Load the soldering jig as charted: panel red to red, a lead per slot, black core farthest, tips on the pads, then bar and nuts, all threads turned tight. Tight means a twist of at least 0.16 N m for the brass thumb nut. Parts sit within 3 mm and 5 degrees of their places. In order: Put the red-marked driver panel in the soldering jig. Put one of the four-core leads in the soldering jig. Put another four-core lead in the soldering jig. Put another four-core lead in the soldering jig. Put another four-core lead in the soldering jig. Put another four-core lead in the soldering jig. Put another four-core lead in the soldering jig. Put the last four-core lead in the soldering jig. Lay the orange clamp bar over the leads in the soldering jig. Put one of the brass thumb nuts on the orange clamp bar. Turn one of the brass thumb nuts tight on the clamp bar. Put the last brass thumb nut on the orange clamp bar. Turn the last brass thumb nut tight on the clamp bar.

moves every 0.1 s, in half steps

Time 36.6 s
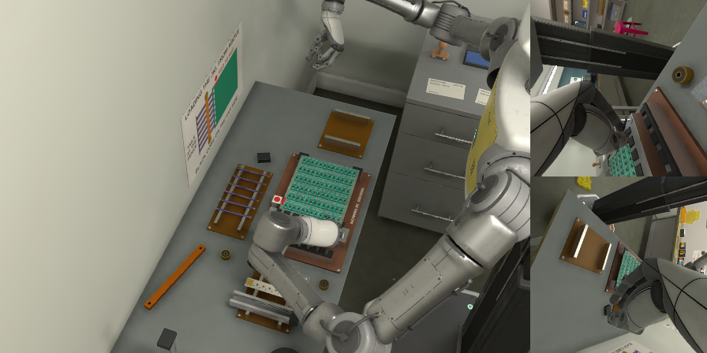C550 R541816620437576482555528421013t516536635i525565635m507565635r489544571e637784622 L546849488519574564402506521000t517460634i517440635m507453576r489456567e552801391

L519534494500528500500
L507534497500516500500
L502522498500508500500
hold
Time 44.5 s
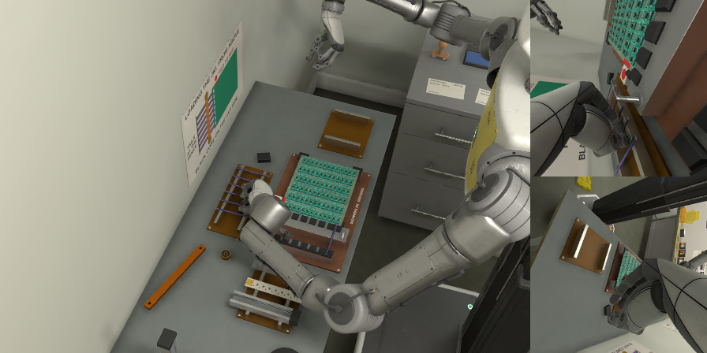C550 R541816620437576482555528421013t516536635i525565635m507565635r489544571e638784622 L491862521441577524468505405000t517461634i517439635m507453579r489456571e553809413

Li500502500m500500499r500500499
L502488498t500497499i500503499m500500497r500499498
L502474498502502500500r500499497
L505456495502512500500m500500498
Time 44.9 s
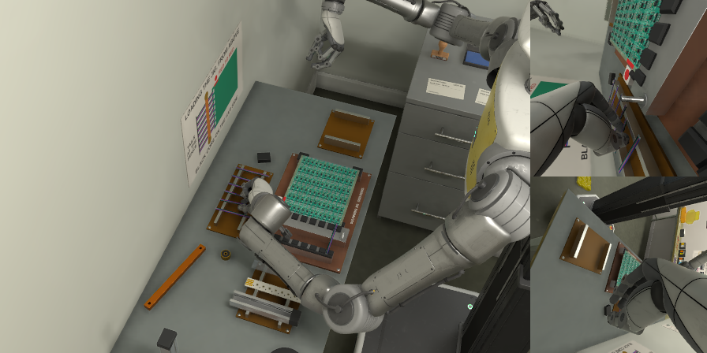C550 R541816620437576482555527421013t516536635i525565635m507565635r489544571e638784622 L491860521441577525468506406000t517460634i517441635m507453577r489456569e553808412

L508446490500526500500
L516448487500534502500r500500499
L524460479502538502500m500500499
L535472473502540500500
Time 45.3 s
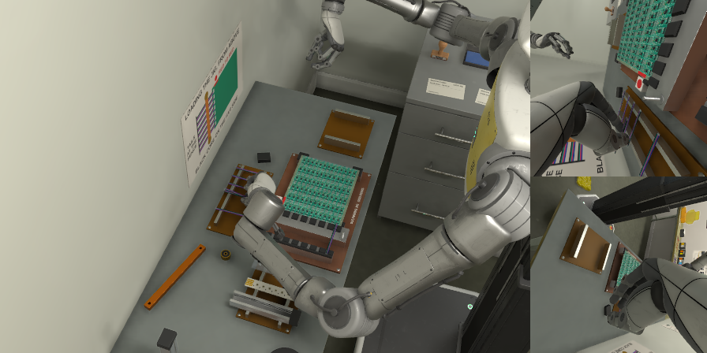C550 R541816620437576482555527421013t516536635i525565635m507565635r489544571e638784622 L495850519447576538448506415000t517460634i517440635m507453576r489456567e550804407

L543484467502540500500
L548494466500538500500
L550500464500538500500
L550500464500540500500
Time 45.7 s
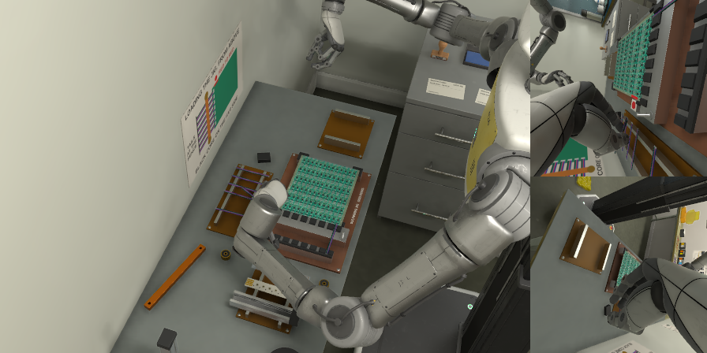C550 R541816620437576482555528421013t516536635i525565635m507565635r489544571e638784622 L504848513459576551427506432000t517460634i517440635m507453576r489456567e551804402

L550502464502540500500
L552502463502540498500
L554502463500540498500
L552500463500540500500
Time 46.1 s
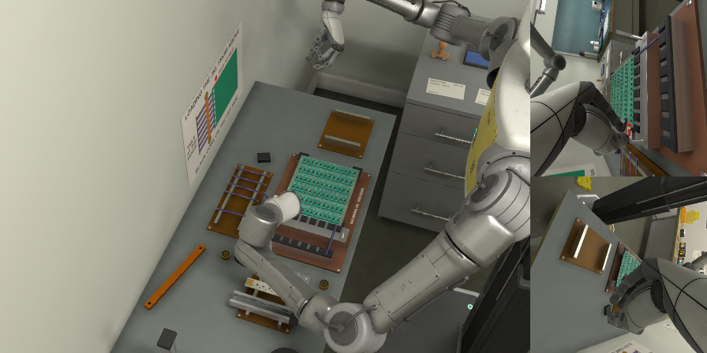C550 R541816620437576482555528421013t516536635i525565635m507565635r489544571e638784622 L515848506475575561411507456000t517460634i517440635m507453576r489456567e552803398

L550500464500540500500
L550500466500538500500
L550502466500538500500
L552502465500540498500
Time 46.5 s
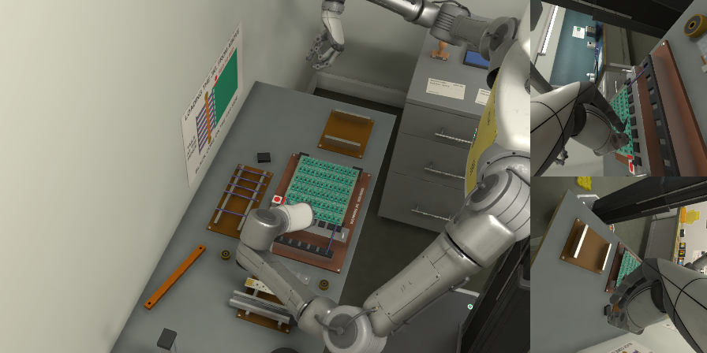C550 R541816620437576482555528421013t516536635i525565635m507565635r489544571e638784622 L526848499492575566402506482000t517460634i517440635m507453576r489456567e551801395

L552500465500540498500
L550500466500540500500
L550500466500540500500
L543508471500540500500
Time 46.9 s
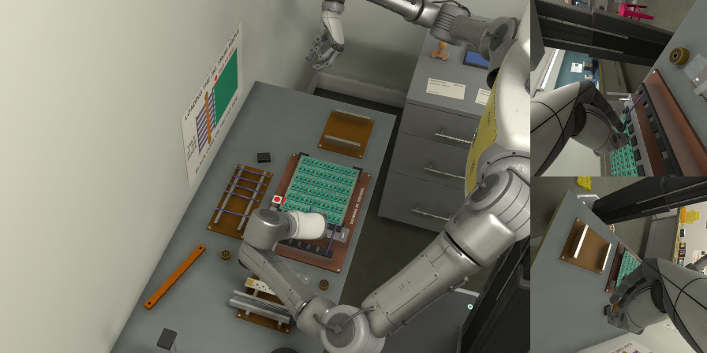C550 R541816620437576482555528421013t516536635i525565635m507565635r489544571e638784622 L537848493511574566401506510000t517460634i517440635m507453576r489456567e550799394

L534520477500540498500
L522530486500534498500
L511536492500524500500
L504530497498514500500
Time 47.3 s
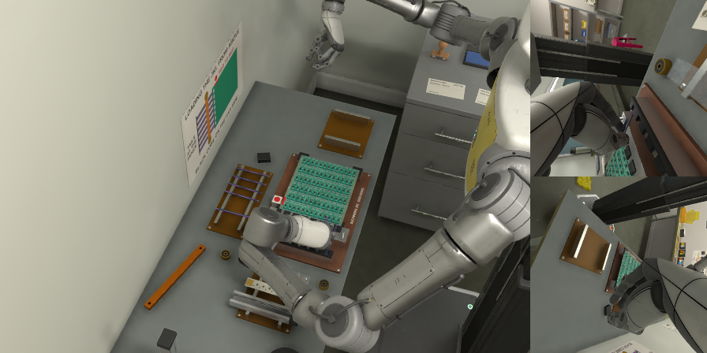C550 R541816620437576482555528421013t516536635i525565635m507565635r489544571e637784622 L543852490525574563405506531000t517460634i517440635m507453576r489456567e547799399

hold
hold
hold
L504504497506496499500
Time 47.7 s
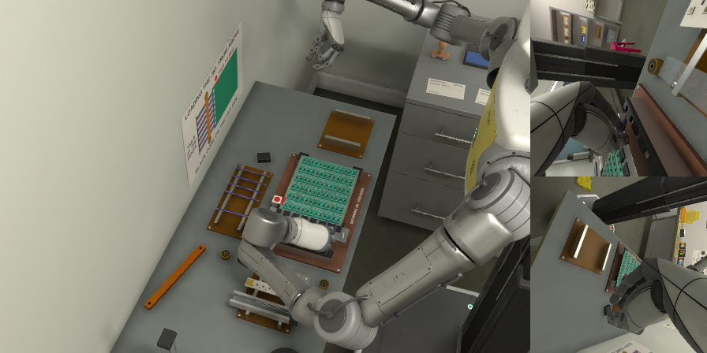C550 R541816620437576482555528421013t516536635i525565635m507565635r489544571e638784622 L543856489528574561407506535000t517460634i517440635m507453576r489456567e547799400

L504510497510494498500
L504512497
L502508498
L502506498
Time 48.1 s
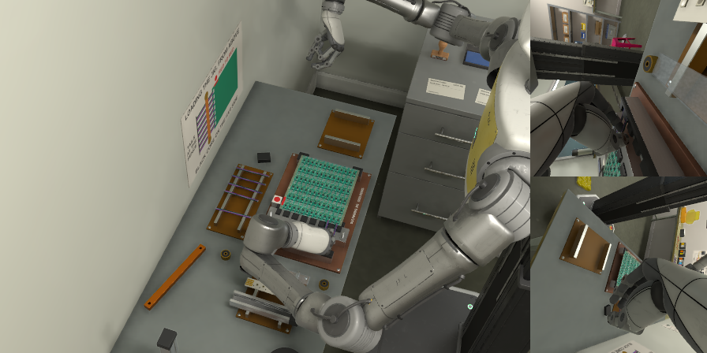C550 R541816620437576482555528421013t516536635i525565635m507565635r489544571e638784622 L543858489527571565406506533000t517460634i517440635m507453576r489456567e549801399

L502506498
hold
hold
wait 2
Li500501500
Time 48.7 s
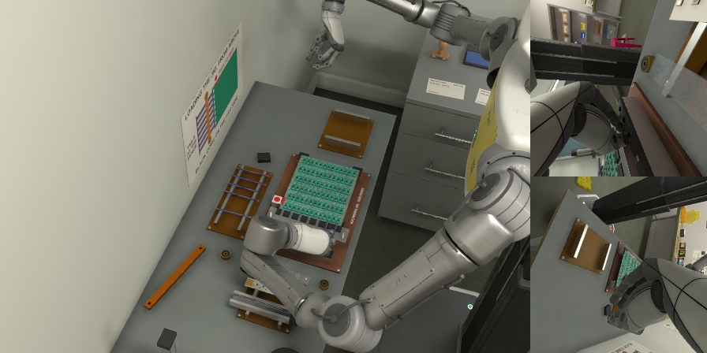C550 R541816620437576482555528421013t516536635i525565635m507565635r489544571e638784622 L543859489527572564406506533000t517460634i517440635m507453576r489456567e549801400

L500498498t500499500
Lt500501500i500499500
hold
Lt500501500i500499500
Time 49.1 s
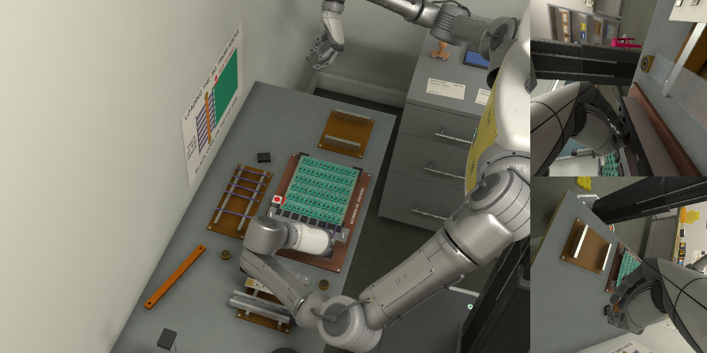C550 R541816620437576482555528421013t516536635i525565635m507565635r489544571e638784622 L543859489527572564406506533000t517461634i517440635m507453576r489456567e549801400

Lt500501500i500498500
Lt500502500
Lt500501500i500498500m500500501r500500501
Lt500501500i499498500m500500502r500500502
L500498498i499498500m500500502r500500503
Lm500500502
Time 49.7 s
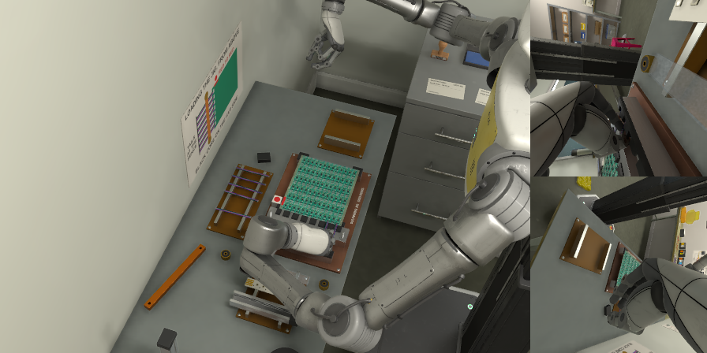C550 R541816620437576482555528421013t516536635i525565635m507565635r489544571e638784622 L543858489527572564406506533002t516463634i517437635m507453577r489456569e549801400

Lm500500502r500500502
Lm500500502
Li500499500
hold
L502496498
L502482498500498500500
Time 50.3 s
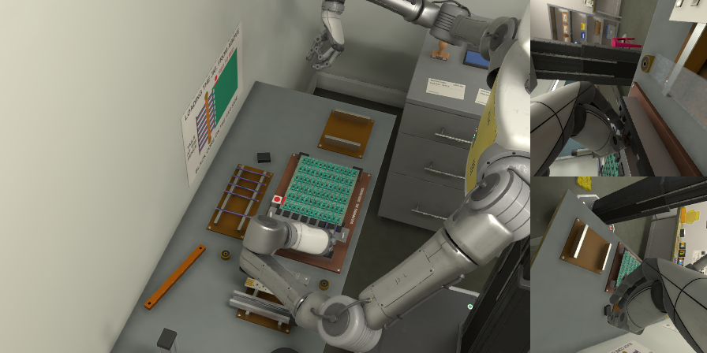C550 R541816620437576482555528421013t516536635i525565635m507565635r489544571e638784622 L543858489527572564406506533003t516463634i517436635m507453580r489456571e549801400

L500464500500494500500e500498492
L491454506500482500500
L484456513500470500500
L474468521500464498500
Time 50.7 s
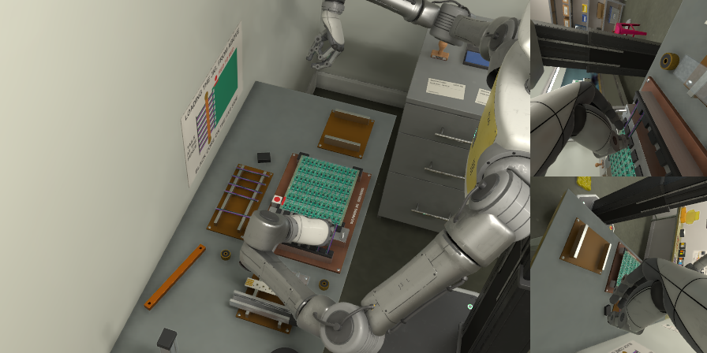C550 R541816620437576482555527421013t516536635i525565635m507565635r489544571e638784622 L540849492517572567402506518003t516463634i517436635m507453580r489456571e550801396

L465482529500462498500
L458494535500460498500
L454498537498460500500
L454498537498460500500
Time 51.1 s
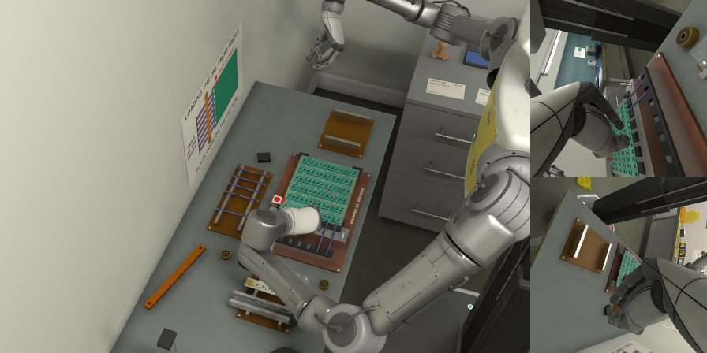C550 R541816620437576482555528421013t516536635i525565635m507565635r489544571e637784622 L531848499501573568400507493003t516463634i517436635m507453580r489456571e551802396

L456498537500460500500
L456498537500460500500
L456498537500460500500
L454498537498458500500
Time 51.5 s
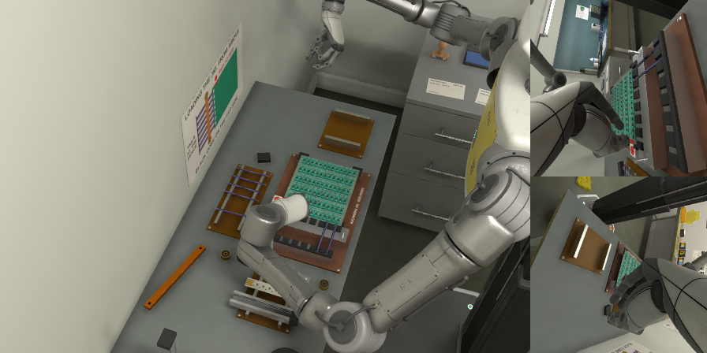C550 R541816620437576482555528421013t516536635i525565635m507565635r489544571e638784622 L521848507482574565406508466003t516463634i517436635m507453580r489456571e552804399

L457500539498458500500
L457498539498460500500
L455498539500460502500
L455500539500460502500
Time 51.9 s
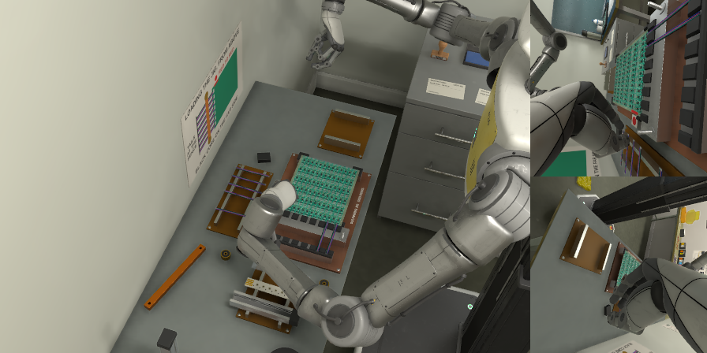C550 R541816620437576482555528421013t516536635i525565635m507565635r489544571e638784622 L509848516463575555423507437003t516463634i517436635m507453580r489456571e551804403

L457502539498460500500e496506533
L458508537498460500500e495504536
L460514536498460500500e494502534
L466522533498460500500
